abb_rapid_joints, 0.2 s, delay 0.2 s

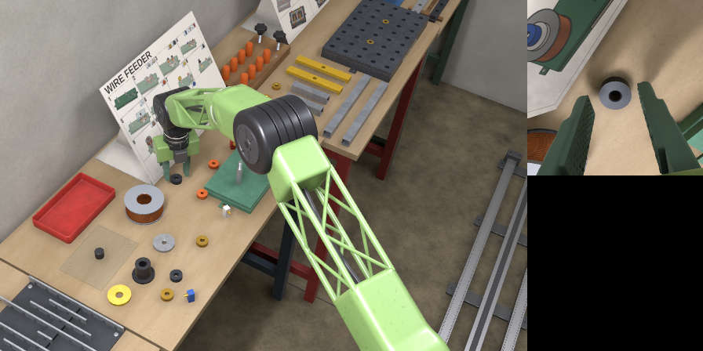R joints -1 65 62 0 53 10, 1100 9 20, 0 0 -100, -16 -99 0, 42. Torso joints 717. Base. Camera -18 574 1352, 55 -42 -72, -53 -85 9
MoveAbsJ [-0.5,65.3,62.0,-0.1,52.7,10.0], vmax, fine, tool0;
g_MoveTo 42.4;
Set_torso [717.2];
Set_base [0.0,0.0,0.0];

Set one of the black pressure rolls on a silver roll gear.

MoveAbsJ [-0.5,66.1,62.0,-0.1,52.0,10.0], vmax, fine, tool0;
